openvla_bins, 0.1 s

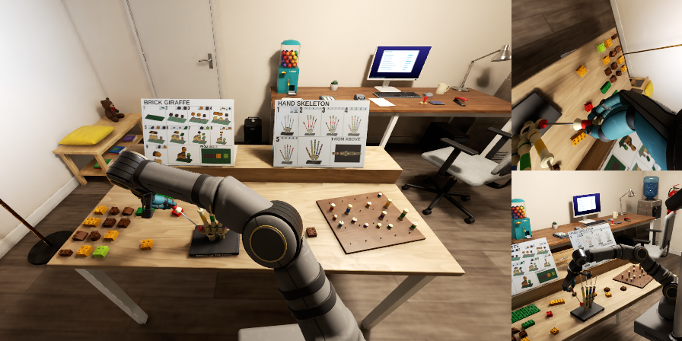R -256 101 595, 49 37 79, -87 20 45, 7, tips 13 30 105, 20 50 106, 5 49 105. Base. Camera 1415, 0 -79 -62

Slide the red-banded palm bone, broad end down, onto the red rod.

131 132 131 128 128 128 0 128 128 128 128 128 128 128 128 128 128 128 128
